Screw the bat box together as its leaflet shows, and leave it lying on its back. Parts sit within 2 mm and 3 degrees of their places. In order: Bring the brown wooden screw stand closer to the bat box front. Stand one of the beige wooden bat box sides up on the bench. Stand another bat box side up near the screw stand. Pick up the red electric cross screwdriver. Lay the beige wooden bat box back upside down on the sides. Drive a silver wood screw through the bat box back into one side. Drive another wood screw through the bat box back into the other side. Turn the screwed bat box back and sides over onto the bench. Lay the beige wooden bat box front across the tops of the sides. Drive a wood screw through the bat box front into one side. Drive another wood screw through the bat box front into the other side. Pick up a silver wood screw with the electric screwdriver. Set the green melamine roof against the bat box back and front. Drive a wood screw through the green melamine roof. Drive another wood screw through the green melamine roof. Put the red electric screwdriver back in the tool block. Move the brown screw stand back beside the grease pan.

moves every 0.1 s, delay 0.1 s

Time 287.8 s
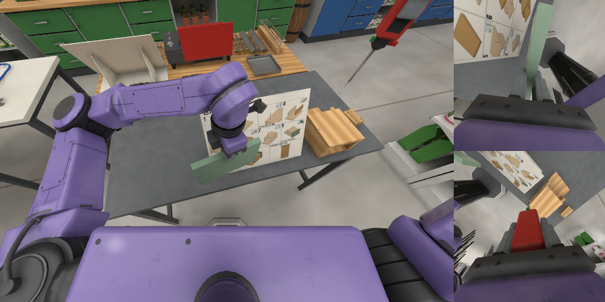C560 R586529348504600497538501592046e589511274 L500595302500600500544500410017e420564308 E500560

B500500417
B500500414
B500500412
R500499498 B500500410
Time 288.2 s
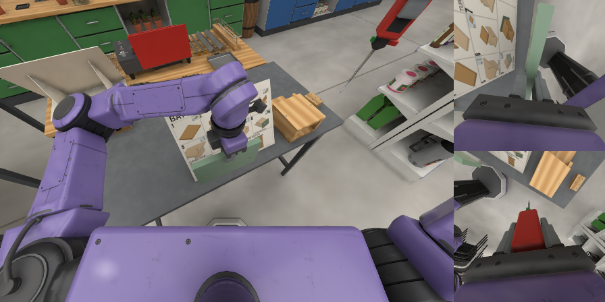C560 R586529348504600497538501592046e589511274 L500595302500600500544500410017e420564307 E500560

B500500408
B500500407
L500498499 B500500407
B500500407
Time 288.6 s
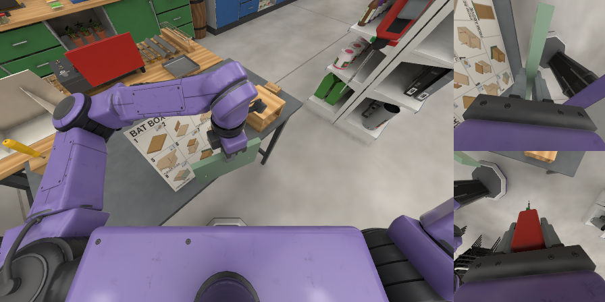C560 R586529348504600497538501592046e589511274 L500595302500600500544500410017e420564308 E500560

B500500407
B500500407
B500500409
B500500411
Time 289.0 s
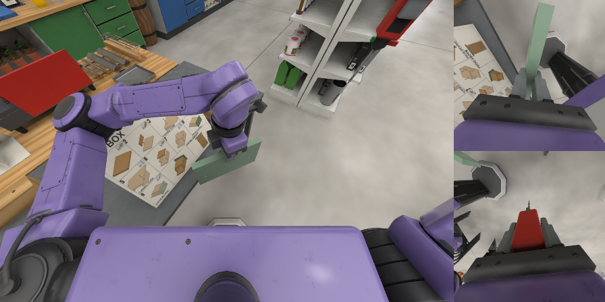C560 R586529348503600497538501592046e589511274 L500595302500600500544500410017e420564308 E500560

B500500413
L499499499 B500500415
B500500418
B500500422
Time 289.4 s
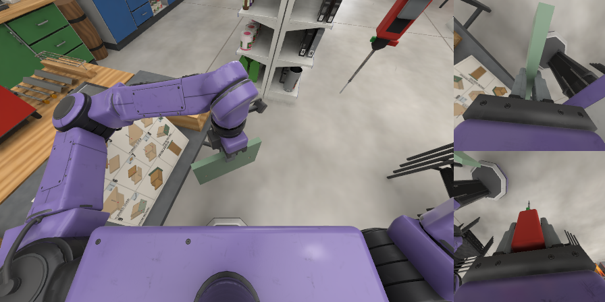C560 R586529348503600497538501592046e589511274 L500595302500600500544500410017e420564308 E500560

B500500426
B500500430
R498498499 B500500434
B500500439
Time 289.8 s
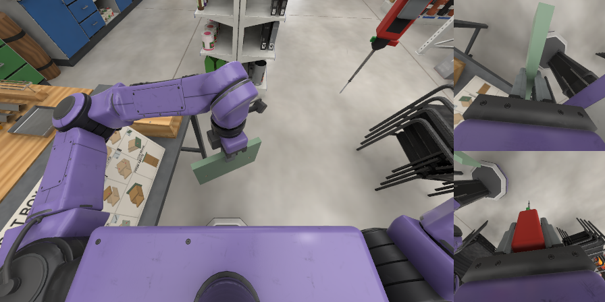C560 R586529348503600497538501592046e589511274 L500595302500600500544500410017e420564308 E500560

B500500444
B500500449
B500500454
B500500460
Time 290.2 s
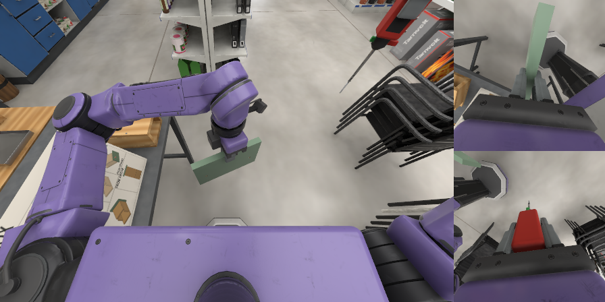C560 R586529348503600497538501592046e589511274 L500595302500600500544500410017e420564308 E500560

B500500467
R498499500 L498499499 B500500473
B500500479
B500500485
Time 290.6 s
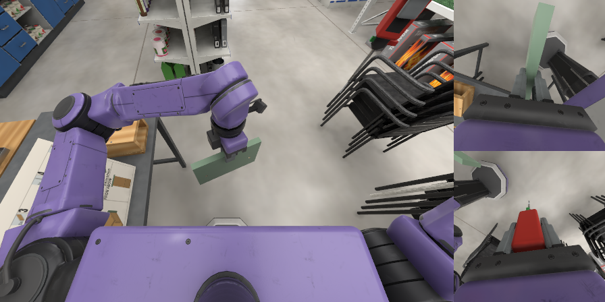C560 R586529348503600497538501592046e589511275 L500595302500600500544500410017e420564308 E500560

R498498500 B500500492
B502500497
B508500500
B517500500
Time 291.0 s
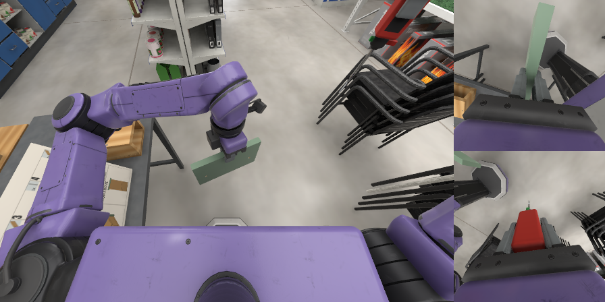C560 R585528349504600498538501592046e589511276 L500595302500600500544500410017e420564308 E500560

L499499502 B528500500
B538500500
B547500501
B555500501
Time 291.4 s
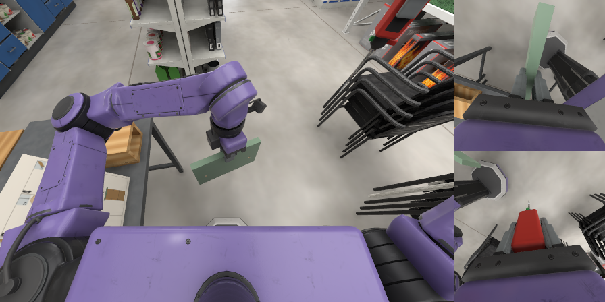C560 R585528349504600498538501592046e589511275 L500595302500600500544500410017e420564308 E500560

B561500500
B567500500
B571500500
B574500500
